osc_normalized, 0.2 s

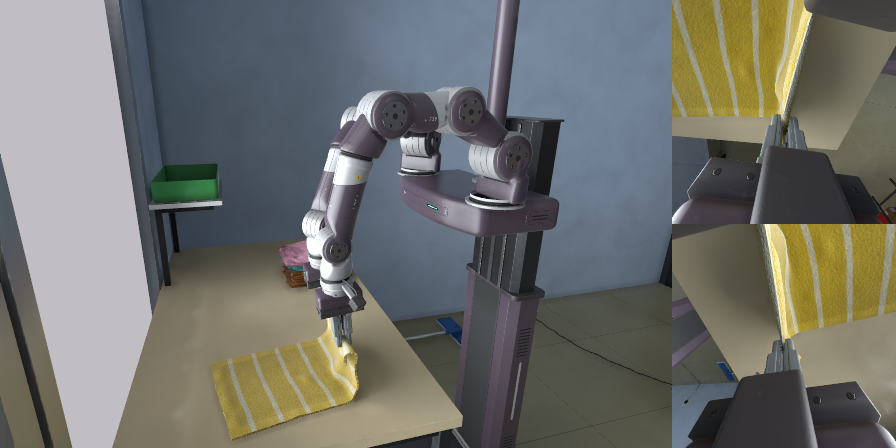R 429 68 129, -10 -8 -99, 100 -1 -10, 4. L 434 217 128, -10 -1 -100, -100 0 10, 11. Base. Camera 665 966 639, -26 -92 -30, -96 28 0

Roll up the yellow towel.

[-0.137, 0.002, -0.156, -0.092, 0.128, 0.013, 0.90, -0.135, -0.001, -0.156, -0.017, 0.131, 0.000, 0.83, 0.000, 0.000, 0.000]
